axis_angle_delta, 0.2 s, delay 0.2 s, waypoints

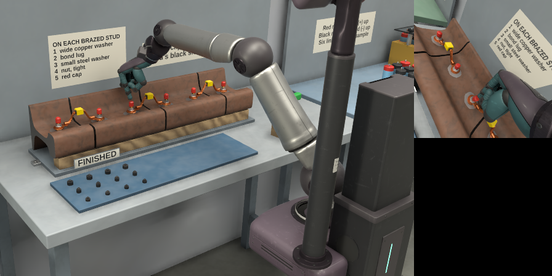R 686 188 947, 0 0 -100, 86 51 0, 0, tips 21 44 81, 18 48 124, 6 44 74, -10 40 66, -22 39 60. Base. Camera -711 1003 1539, 71 -57 -41, -61 -79 4

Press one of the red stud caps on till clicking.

position: -0.1 0.0 -0.5; thumb: 0.0 0.0 0.0; index: 0.0 0.1 0.1; middle: 0.0 0.0 0.0; ring: 0.0 0.0 0.0; little: 0.0 0.0 0.0
base: -0.1 0.0 0.0
